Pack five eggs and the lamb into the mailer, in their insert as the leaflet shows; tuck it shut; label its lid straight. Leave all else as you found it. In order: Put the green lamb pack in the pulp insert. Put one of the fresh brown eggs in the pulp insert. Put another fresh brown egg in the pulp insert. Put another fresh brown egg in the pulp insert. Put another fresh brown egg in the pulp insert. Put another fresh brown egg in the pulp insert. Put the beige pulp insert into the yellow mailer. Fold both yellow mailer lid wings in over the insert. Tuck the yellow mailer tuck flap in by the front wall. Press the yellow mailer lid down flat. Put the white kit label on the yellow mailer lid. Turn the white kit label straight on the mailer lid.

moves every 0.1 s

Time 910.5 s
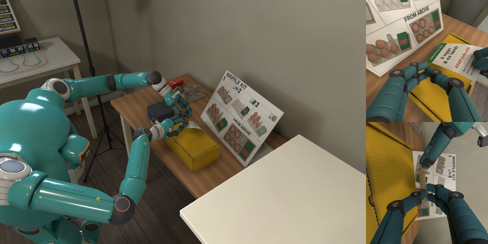C539 R506689478567530568525405518000t500492645i512505646m488506646e457680365 L510692502567570475465500406000t500504645i512494646m488496647e410678552

R501517499
R499515499 L503500495
R497512498 L509501486
R496511498 L514501478
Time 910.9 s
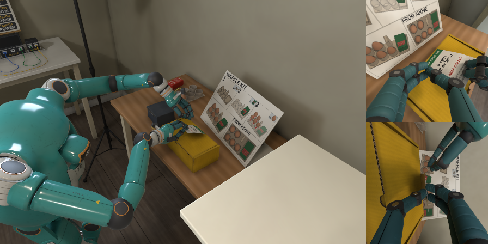C539 R505695477567530568525405518000t500492645i512505646m488506646e455684364 L512692498567570475465500406000t500504645i512494646m488496647e413678550

R497511497 L516501474
R496511497 L514503476500501500500e519505481
R496510497 L512507481
R497507499 L509509486
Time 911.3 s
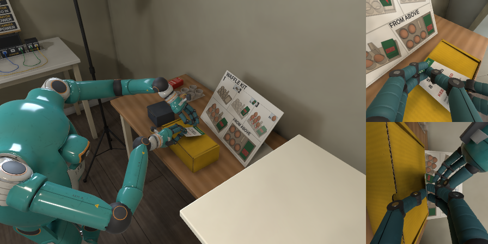C539 R504699476567530568525405518000t500492645i512505646m488506646e453688363 L518694489566571475464500407000t500504645i512494646m488496647e420680543

L507512490
R500501500 L505513492
L504513494
L502510495
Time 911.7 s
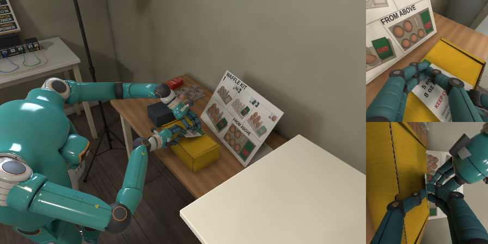C539 R504700476567530568525405518000t500492645i512505646m488506646e453688363 L520700485566571475464500407000t500504645i512494646m488496647e422682540

hold
L500501500
hold
hold
